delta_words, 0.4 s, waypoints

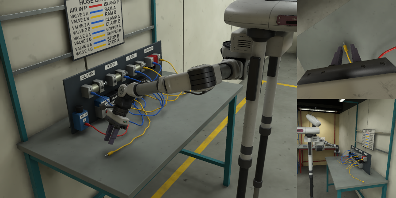R -201 700 1151, -40 87 -30, -61 -1 79, 26. Base. Camera 769, -2 41 91, 100 4 0

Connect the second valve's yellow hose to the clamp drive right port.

R right 8 down 52 near 4 ccw 6 B500500500
